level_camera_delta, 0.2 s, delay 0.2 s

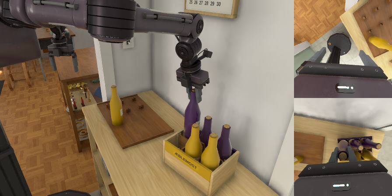R 171 380 716, 20 97 16, 65 -1 -76, 28. L -423 356 1016, 0 100 0, 98 0 -21, 110. Base. Camera 660, -1 47 88, 100 3 0

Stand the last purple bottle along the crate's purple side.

R500557500500500500472 L500500500500500500500 B500500500
